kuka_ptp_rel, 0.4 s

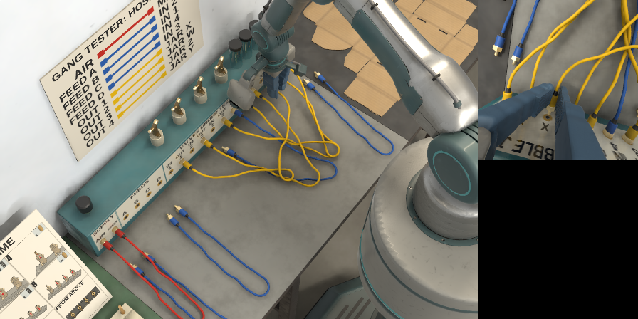R joints 16 71 88 -8 21 -9, 583 -172 53, 0 -5 -100, 0 100 -5, 10. Torso joints 414. Camera -46 659 1502, 34 -37 -87, -77 -64 -3

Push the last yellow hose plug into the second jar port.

PTP_REL {A1 -0.05, A2 0.12, A3 -0.39, A4 0.10, A5 0.27, A6 -0.06}
GRIP(0.1)
